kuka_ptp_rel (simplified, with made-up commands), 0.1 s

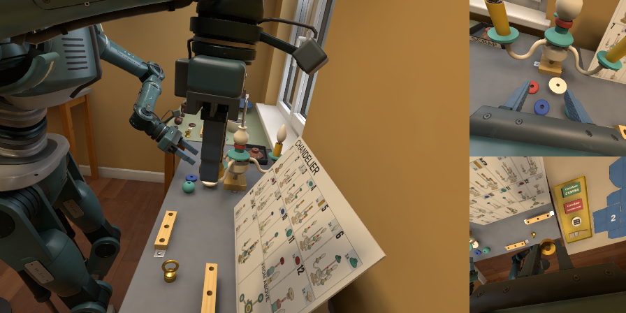R joints 107 85 -88 103 -84 109 -143, 367 -464 345, -1 0 -100, -32 -95 0, 29. L joints 61 35 -111 122 -11 -76 -80, 419 68 96, 81 -20 -55, -24 -97 -1, 67. Torso joints 466. Base. Camera 307 -727 483, 29 86 -42, 96 -26 12

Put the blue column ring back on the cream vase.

R: PTP_REL {A1 0.02, A2 0.03, A3 0.02, A4 0.07, A5 0.01, A6 0.02, A7 0.03}
R: GRIP(0.0)
L: PTP_REL {A1 -1.35, A2 -0.46, A3 -0.49, A4 -1.98, A5 -1.64, A6 0.90, A7 1.04}
